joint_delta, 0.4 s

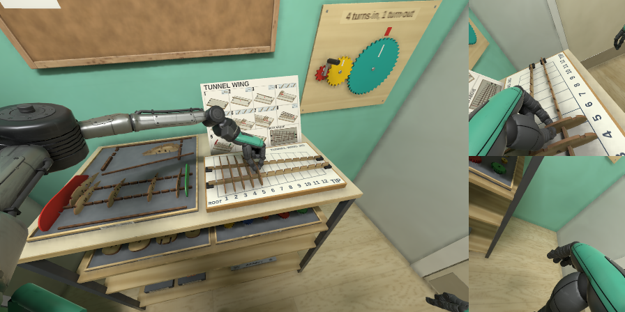R joints 84 111 -125 123 -164 17 -117, 301 -432 711, 0 0 -100, 100 0 0, 96, tips 15 -12 123, 21 106 124, 4 106 125, -13 107 122, -28 104 102. L joints 105 43 -106 87 128 -44 -29, 551 69 910, -17 -19 -97, -51 85 -8, 0, tips 15 -41 124, 16 -56 125, 7 -45 65, -10 -42 58, -22 -41 53. Torso joints 219. Base. Head 15 30. Camera 155 24 1280, 74 23 -63, 26 -96 -4

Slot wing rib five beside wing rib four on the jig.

R500499500500501500500500t500500500i500500500r500500500 L496498501497500501498500t501493498i501507498m500500500r500500500l501500500 B500500500
